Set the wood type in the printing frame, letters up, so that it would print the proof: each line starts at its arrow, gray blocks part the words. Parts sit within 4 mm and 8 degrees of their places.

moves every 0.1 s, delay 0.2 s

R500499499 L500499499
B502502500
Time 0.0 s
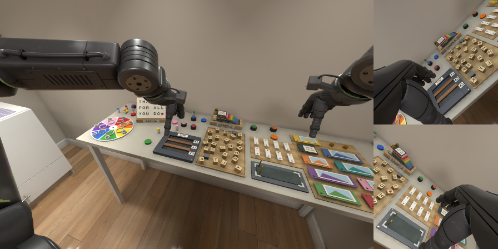C535 R582554329500600500537500593081t513490603i518589604m503590605r489590602l476588586e609513239 L492560337500600500463500407080t513510603i518411604m503410605r489410602l476412586e409516298 E522535

B508507499
B516513498
B524520497
B531526496
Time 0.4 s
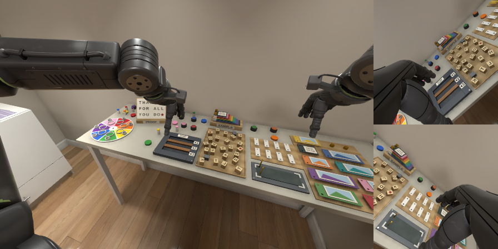C535 R582554330500600500537500593081t513490603i518589604m503590605r489590602l476588586e608513240 L492559338500600500463500407080t513510603i518411604m503410605r489410602l476412586e409516299 E522535

B537532495
B542536495
B546540495
B550542494
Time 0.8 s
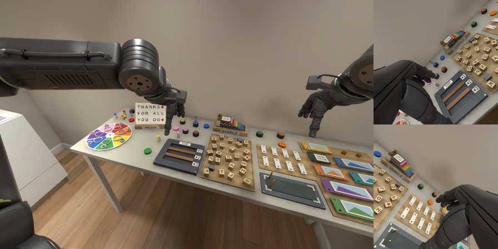C535 R582555330500600500537500593081t513490603i518589604m503590605r489590602l476588586e609513238 L492560338500600500463500407080t513510603i518411604m503410605r489410602l476412586e410516296 E522535

L499500499 B552544494
B552544494
B551543494
B549541494
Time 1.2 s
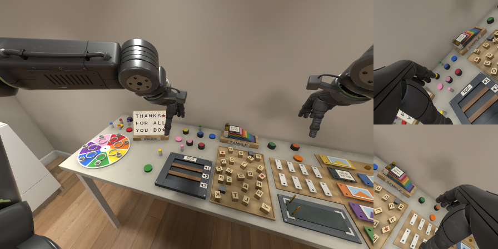C535 R582554329500600500537500593081t513490603i518589604m503590605r489590602l476588586e610513236 L492560337500600500463500407080t513510603i518411604m503410605r489410602l476412586e410516295 E522535

B546539494
B542536495
B536531496
B530525496
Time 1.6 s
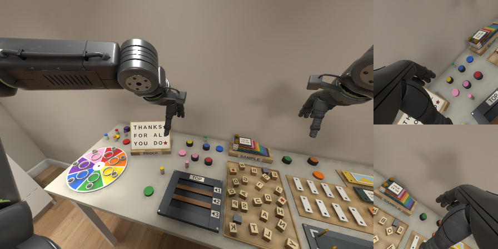C535 R582554329500600500537500593081t513490603i518589604m503590605r489590602l476588586e610513236 L492560337500600500463500407080t513510603i518411604m503410605r489410602l476412586e410516295 E522535

R501499496 B523520497
B515513498
B507506499
hold
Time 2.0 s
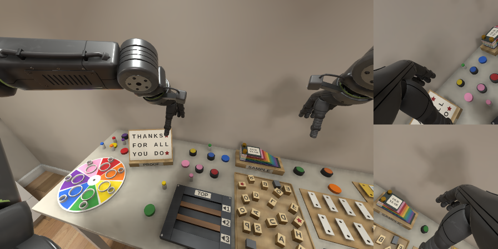C535 R582554328500600500537500593081t513490603i518589604m503590605r489590602l476588586e609513237 L492560337500600500463500407080t513510603i518411604m503410605r489410602l476412586e409516296 E522535

hold
hold
hold
hold
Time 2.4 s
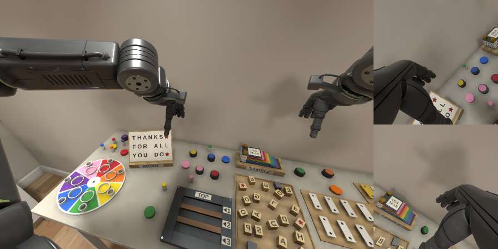C535 R582554329500600500537500593081t513490603i518589604m503590605r489590602l476588586e609513240 L492559337500600500463500407080t513510603i518411604m503410605r489410602l476412586e408516299 E522535

hold
hold
hold
R500497499 L500496499
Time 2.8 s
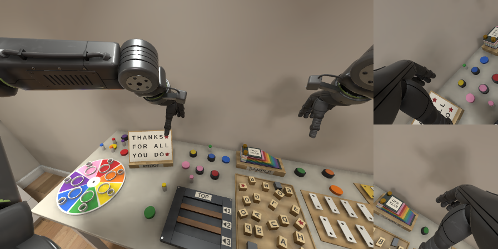C535 R582554329500600500537500593081t513490603i518589604m503590605r489590602l476588586e609513239 L492560337500600500463500407080t513510603i518411604m503410605r489410602l476412586e409516298 E522535

R500490499e500491501 L500490499e501491501
R500481499e500482501 L500481499e501482501
R500472499e499475501 L500473499e501474500
R500469498e499474501 L500469498e501473500
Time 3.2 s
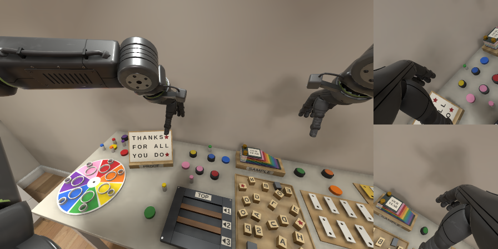C535 R582554329500600500537500593081t513490603i518589604m503590605r489590602l476588586e608514239 L492559337500600500463500407080t513510603i518411604m503410605r489410602l476412586e409517298 E522535

R499470498e499474501 L500470499e501474500
R500473499e499475502 L500473499e501475501
R500476500e500476502 L500476499e501476501
R500476499e500476502 L500476499e501475501
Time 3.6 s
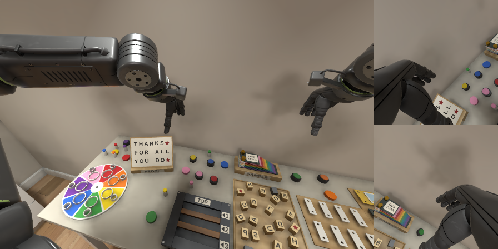C535 R582552329500600500537500593081t513490603i518589604m503590605r489590602l476588586e608514239 L492558337500600500463500407080t513510603i518411604m503410605r489410602l476412586e409517298 E522535

R500478499e501476501 L500478499e500476501
R500484498e501480501 L500484498e500479502
hold
hold
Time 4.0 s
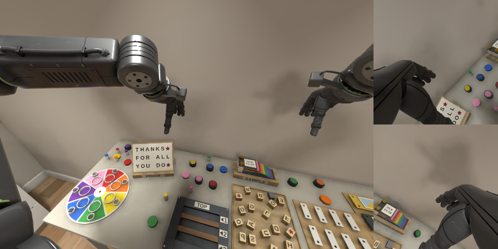C535 R582553329500600500537500593081t513490603i518589604m503590605r489590602l476588586e608514239 L492559337500600500463500407080t513510603i518411604m503410605r489410602l476412586e409517298 E522535

hold
hold
hold
hold
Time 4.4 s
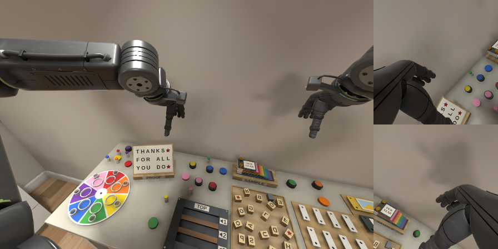C535 R582555329500600500537500593081t513490603i518589604m503590605r489590602l476588586e609513239 L492560337500600500463500407080t513510603i518411604m503410605r489410602l476412586e409516298 E522535

L499499499 E493505
E471523
E438547
E408570
E393582
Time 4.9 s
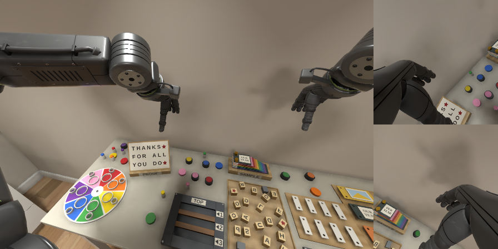C538 R576553334500600500531500595081t513490603i518589604m503590605r489590602l476588586e608512246 L485559337500600500469500405080t513510603i518411604m503410605r489410602l476412586e404515293 E518538

E398579
E422560
hold
hold
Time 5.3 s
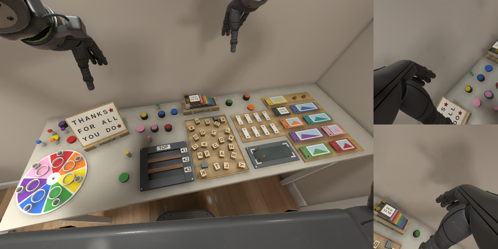C557 R525547360500600500489500599081t513490603i518589604m503590605r489590602l476588586e590505293 L441552325500600500511500401080t513510603i518411604m503410605r489410602l476412586e386509251 E494557

hold
hold
hold
hold
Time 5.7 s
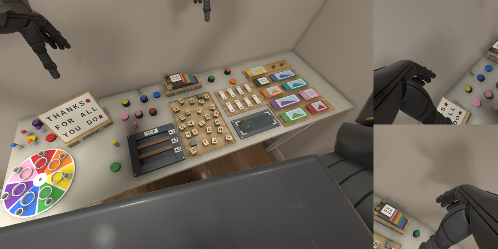C561 R511545363500600500478500598081t513490603i518589604m503590605r489590602l476588586e583504304 L432551319500600500522500402080t513510603i518411604m503410605r489410602l476412586e385507240 E488561

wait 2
Rr500495501l500499500
Ri501500500m501500500r500472498l501485506
Ri502500500m502500500r501448478l504459500
Rr502452460l506447479
Rr501472457l504461462
Rr501492475l502484466
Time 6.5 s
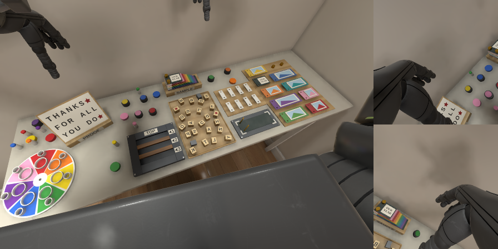C561 R511545363500600500478500598081t513490603i519589604m504590605r490562600l477572591e583504304 L432551319500600500522500402080t513510603i518411604m503410605r489410602l476412586e385507240 E487561

hold
Rr500500498
Rt500505501i500492501m500495500r500500496l500500496 L498499500
R501501498t500510501i500487501m500489500l500500497 L493499501
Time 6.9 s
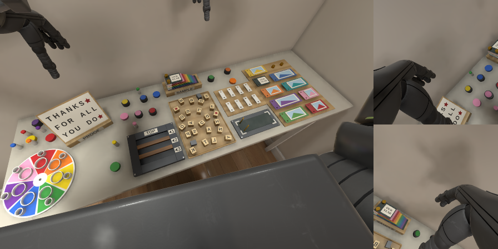C561 R511545363500600500478500598081t513489603i520589604m505590605r492533559l482533554e583504304 L432551319500600500522500402080t513510603i518411604m503410605r489410602l476412586e385507240 E487561

R503504497500501500500t500511501i500486501m500488500r500500498 L484500504
R505509496500502500500t500513500i500489500m500488500 L471500508
R507514495500504500500t500512500i500489500m500488500 L464500510
R509520495500505500500t500512500i500489500m500488500 L463499510
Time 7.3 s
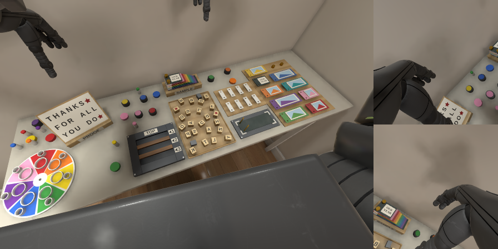C561 R511546363500600500479500598068t513498604i520577605m505580605r492533555l482533550e584504304 L429551320500600500522500402080t513510603i518411604m503410605r489410602l476412586e384509239 E487561

R510526494500505500500t500512500i500491500m500488500 L471499508
R511531494500505500500t500511499i500496499m500496499r500500499l500500499 L482499505e495510500
R512536493500505500500t500499500i500498500m500499500r500501500l501500500 L493499502e497507502
R512540493500505500500t500502500i500499500m500498500
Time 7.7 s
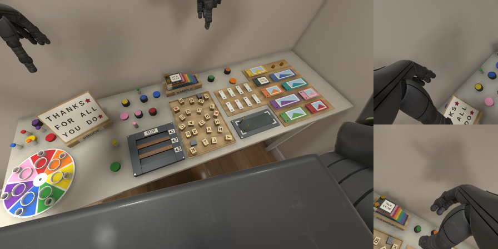C561 R514553361500600500484500599041t513512605i520564606m505566605r492533556l482533550e587506304 L417551324501600500522499402080t513510603i518411604m503410605r489410602l476412586e381514237 E487561

R511544493500505500500t501513498i500492499m500492499r500500499l500500499e505512505
R511547493500505500500t500501500i500499500m500499500r500499500l499500500e503513506
R511549493500505500500t500509498i500496499m500496499r500500499l500500499e505520509
R511551493500505500500t499494501i500504501m500502501r500500501l500500501e506529512
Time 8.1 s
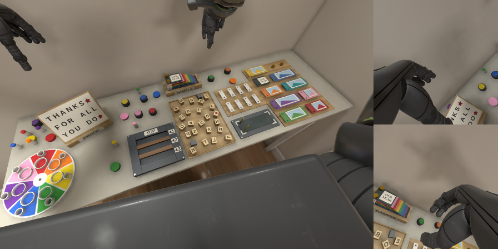C561 R518567359500600500490500600031t513518604i520561605m505562605r492534555l482533550e589511305 L415551324500600500522500402080t513510603i518411604m503410605r489410602l476412586e380516237 E487561

R511552494500505500500
R512553494500505500500
R511552494500505500500i500501500
R511551493500505500500e504534510
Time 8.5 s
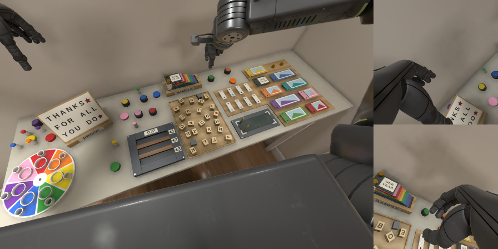C561 R522585357500600500497500600029t512519604i520561605m505561605r492534555l482533550e591519308 L415551324500600500522500402080t513510603i518411604m503410605r489410602l476412586e380516237 E487561

R511550493500505500500
R511549493500505500500
R511547493501505500500
R511544493501505500500
